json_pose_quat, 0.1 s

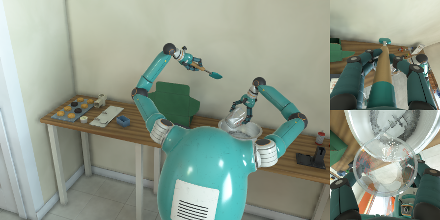R 522 -80 229, -4 35 -93, -53 -80 -28, 94, tips 0 -56 146, 12 57 147, -12 54 147. L 548 192 491, 63 -58 -51, -25 -78 57, 11, tips 0 15 145, 12 -14 146, -12 -13 146. Base. Camera -1079 -153 1027, 85 28 -45, 33 -94 3
{"right": {"position": [0.522, -0.080, 0.229], "rotation": [0.168, -0.946, 0.268, 0.069], "gripper": 0.094, "thumb": [0.000, -0.056, 0.146], "index": [0.012, 0.057, 0.147], "middle": [-0.012, 0.054, 0.147]}, "left": {"position": [0.548, 0.192, 0.491], "rotation": [0.332, 0.869, -0.007, 0.366], "gripper": 0.011, "thumb": [0.000, 0.015, 0.145], "index": [0.012, -0.014, 0.146], "middle": [-0.012, -0.013, 0.146]}, "base": [0.000, 0.000, 0.000]}

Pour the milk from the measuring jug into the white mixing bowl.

{"right": {"position": [0.519, -0.095, 0.237], "rotation": [0.151, -0.954, 0.258, 0.030], "gripper": 0.079, "thumb": [0.000, -0.020, 0.142], "index": [0.012, 0.028, 0.146], "middle": [-0.012, 0.025, 0.145]}, "left": {"position": [0.546, 0.167, 0.480], "rotation": [0.347, 0.879, 0.096, 0.311], "gripper": 0.000, "thumb": [0.000, -0.015, 0.128], "index": [0.012, 0.016, 0.128], "middle": [-0.012, 0.010, 0.135]}}
